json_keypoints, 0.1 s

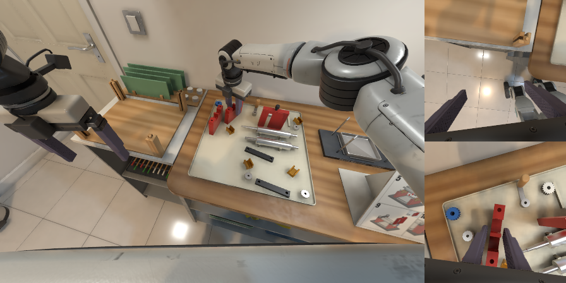R 655 -107 51, 20 -16 -97, -66 -75 -1, 34. L 350 290 169, 0 0 -100, 0 -100 0, 128. Base. Camera 144 -1 491, 61 -1 -80, -2 -100 0
{"right": {"points": [631.3, -86.9, 167.2, 672.7, -86.3, 51.4, 637.0, -126.8, 51.0]}, "left": {"points": [350.0, 290.3, 289.0, 350.0, 216.2, 169.1, 350.0, 364.2, 168.9]}, "base": [0.0, 0.0, 0.000]}

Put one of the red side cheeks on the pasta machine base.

{"right": {"points": [631.3, -86.6, 166.9, 661.4, -98.6, 51.0, 648.2, -113.7, 50.8]}}
